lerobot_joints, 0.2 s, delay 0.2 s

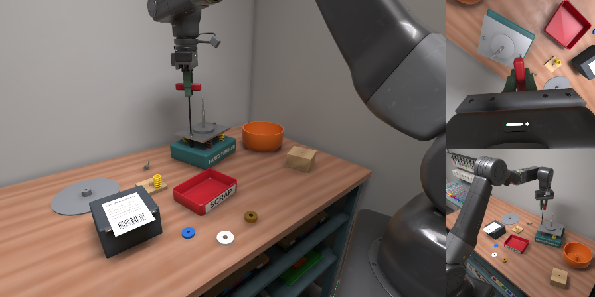R joints 14 53 45 0 81 136, 692 -219 251, 0 0 -100, -51 86 0, 16. Torso joints 503. Base. Camera 183 348 402, 50 -76 -42, -83 -56 0
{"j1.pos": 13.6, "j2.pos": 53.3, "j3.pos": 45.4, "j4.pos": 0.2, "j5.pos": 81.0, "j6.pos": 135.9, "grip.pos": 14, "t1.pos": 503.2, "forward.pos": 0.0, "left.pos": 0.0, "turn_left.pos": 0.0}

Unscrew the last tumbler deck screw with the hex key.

{"j1.pos": 13.6, "j2.pos": 53.6, "j3.pos": 45.7, "j4.pos": 0.2, "j5.pos": 80.5, "j6.pos": 135.7, "grip.pos": 0, "t1.pos": 503.4, "forward.pos": 0.0, "left.pos": 0.1, "turn_left.pos": 0.0}
